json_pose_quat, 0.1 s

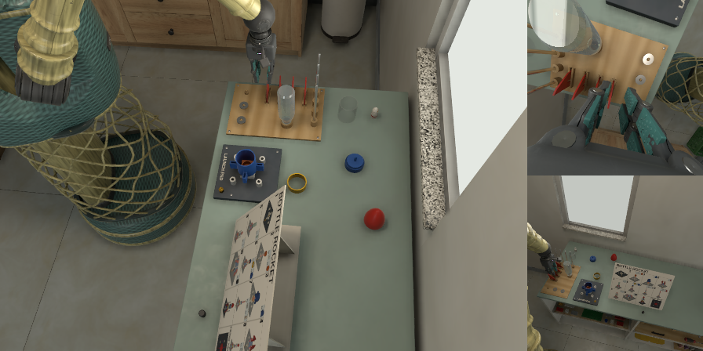R 659 -170 152, 0 0 -100, -95 30 0, 26. Base. Camera 577 -1101 1236, 2 47 -88, 99 -16 -6
{"arm": {"position": [0.659, -0.170, 0.152], "rotation": [0.002, 0.592, -0.806, -0.001], "gripper": 0.026}, "base": [0.000, 0.000, 0.000]}

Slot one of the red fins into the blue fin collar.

{"arm": {"position": [0.667, -0.150, 0.138], "rotation": [-0.002, 0.601, -0.799, -0.003]}}
